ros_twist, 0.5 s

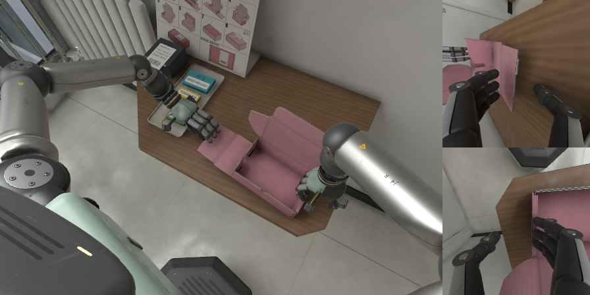R 536 -100 91, 1 -7 -100, -13 99 -7, 56, tips 0 -37 145, 23 37 146, 0 37 146, -23 37 147. L 489 296 52, 10 -78 -61, -8 61 -79, 60, tips 0 39 145, 23 -38 147, 0 -38 147, -23 -38 147. Base. Camera 185 -116 913, 31 35 -88, 68 -73 -6

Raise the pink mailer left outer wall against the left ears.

right_twist: {linear: {x: 0.000, y: 0.009, z: 0.016}, angular: {x: 0.00, y: 0.00, z: 0.00}}
right_gripper: {position: 0.094}
right_thumb: {thumb_x: 0.000, thumb_y: -0.025, thumb_z: 0.000}
right_index: {index_x: 0.000, index_y: 0.030, index_z: -0.003}
right_middle: {middle_x: 0.000, middle_y: 0.030, middle_z: -0.003}
right_ring: {ring_x: 0.000, ring_y: 0.030, ring_z: -0.001}
left_twist: {linear: {x: 0.009, y: -0.066, z: -0.006}, angular: {x: -0.05, y: -0.01, z: 0.00}}
left_gripper: {position: 0.061}
left_thumb: {thumb_x: 0.000, thumb_y: 0.000, thumb_z: 0.000}
left_index: {index_x: 0.000, index_y: 0.000, index_z: 0.000}
left_middle: {middle_x: 0.000, middle_y: 0.000, middle_z: 0.000}
left_ring: {ring_x: 0.000, ring_y: 0.000, ring_z: 0.000}
cmd_vel: {linear: {x: 0.000, y: 0.000}, angular: {z: 0.000}}
